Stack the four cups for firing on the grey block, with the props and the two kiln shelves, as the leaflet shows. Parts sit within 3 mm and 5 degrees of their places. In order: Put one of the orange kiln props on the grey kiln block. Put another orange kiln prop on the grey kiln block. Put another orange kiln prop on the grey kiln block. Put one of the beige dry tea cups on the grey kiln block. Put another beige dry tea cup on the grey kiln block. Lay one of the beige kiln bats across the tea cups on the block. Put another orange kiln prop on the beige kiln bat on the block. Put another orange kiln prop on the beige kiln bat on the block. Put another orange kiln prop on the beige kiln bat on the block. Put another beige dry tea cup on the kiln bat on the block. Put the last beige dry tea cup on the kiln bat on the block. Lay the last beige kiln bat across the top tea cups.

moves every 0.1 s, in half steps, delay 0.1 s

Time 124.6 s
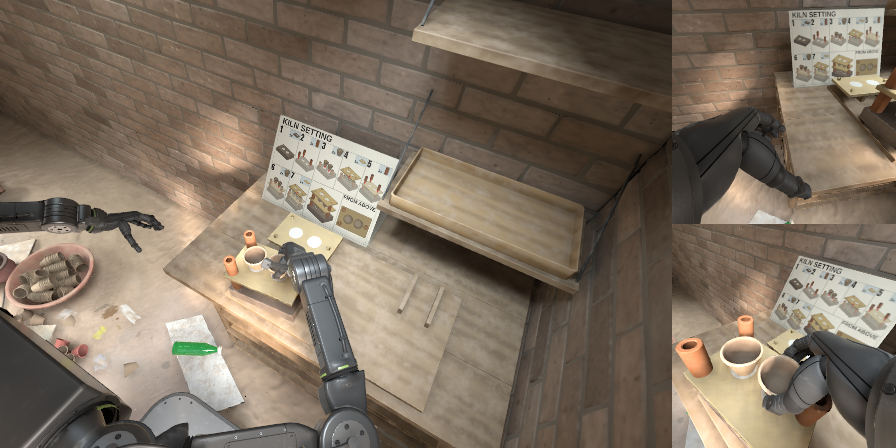C550 R472681368451587507515500599048t513508604i518570605m503568606r489563603l477564592e509653269 L378693395556579476468493405075t513505605i518417605m503417605r489416603l477419590e279640354

R498504498
hold
hold
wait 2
R498494500
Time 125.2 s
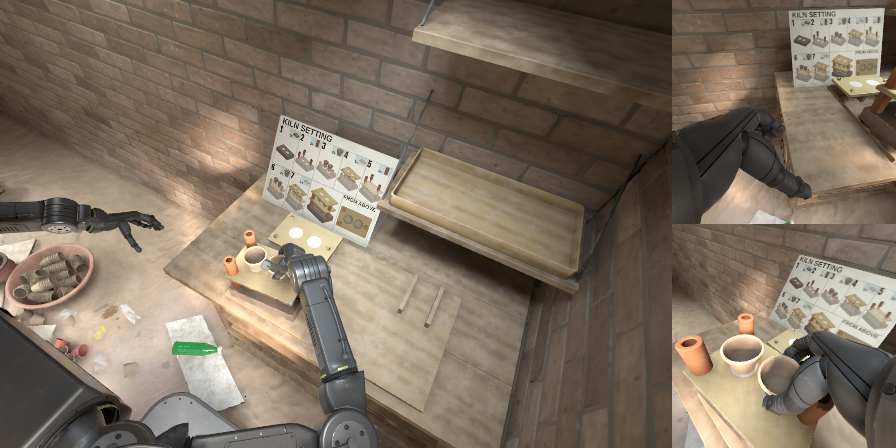C550 R472682368451587507515500599048t513508604i518570605m503568606r489563603l477564592e509653269 L378693395556579476468493405075t513505605i518417605m503417605r489416603l477419590e279640354

hold
R498496500
R498500500
R498502498
R498502498
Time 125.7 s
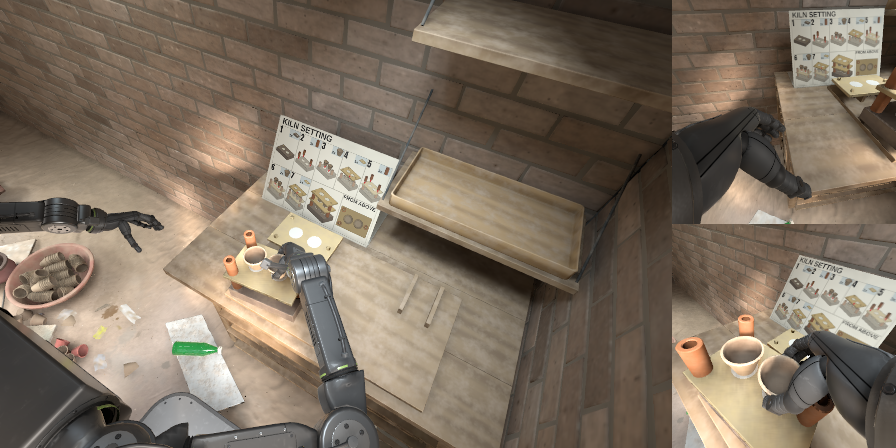C550 R472681368451587507515500599048t513508604i518570605m503568606r489563603l477564592e509653269 L378693395556579476468493405075t513505605i518417605m503417605r489416603l477419590e279640354

hold
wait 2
Rt500501500m500499500
Rt500499500i500501500m500501500r500501500l500501500
Rt500498500i500502500m500502500r500502500l500502500
